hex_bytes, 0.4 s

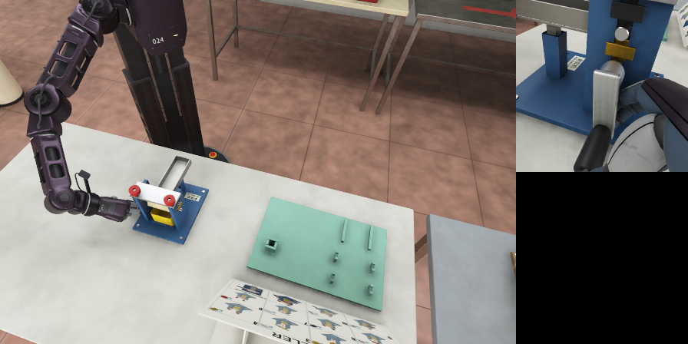R -371 826 486, 18 83 52, 95 -2 -30, 46, tips 13 10 104, 19 69 105, 5 69 106, -8 36 47, -18 35 43. Base. Camera 860, 2 80 60, 100 -3 0

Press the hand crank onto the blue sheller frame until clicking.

8377F881E8008008009ED800800800800800800800800800800800800800800800800800800
